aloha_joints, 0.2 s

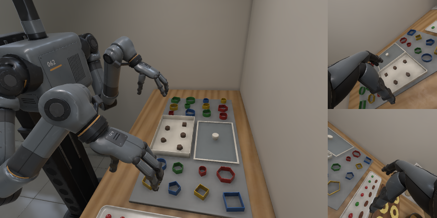R joints 9 39 5 132 35 -98 24, 504 -321 247, 0 0 -100, 100 0 0, 96, tips 17 -13 122, 29 106 123, 6 107 125, -18 107 121. L joints 9 -6 -32 138 -23 -115 19, 425 100 244, 0 0 -100, -100 0 0, 96, tips 17 13 122, 29 -106 123, 6 -107 125, -18 -107 121. Torso joints 706. Base. Camera 670 -594 606, -23 82 -53, 97 22 -9
[0.156, -0.106, -0.561, 2.412, -0.400, -2.008, 0.334, 1.00, 0.017, 0.013, 0.122, 0.029, -0.106, 0.123, 0.006, -0.107, 0.125, -0.018, -0.107, 0.121, 0.149, 0.683, 0.086, 2.308, 0.619, -1.716, 0.422, 1.00, 0.017, -0.013, 0.122, 0.029, 0.106, 0.123, 0.006, 0.107, 0.125, -0.018, 0.107, 0.121, 0.706, 0.000, 0.000, 0.000]

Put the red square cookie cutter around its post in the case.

[0.150, -0.103, -0.565, 2.418, -0.402, -2.006, 0.335, 1.00, 0.017, 0.013, 0.122, 0.029, -0.106, 0.123, 0.006, -0.107, 0.125, -0.018, -0.107, 0.121, 0.144, 0.683, 0.087, 2.314, 0.617, -1.716, 0.423, 1.00, 0.017, -0.013, 0.122, 0.029, 0.106, 0.124, 0.006, 0.107, 0.125, -0.018, 0.107, 0.121, 0.706, 0.000, 0.000, 0.000]
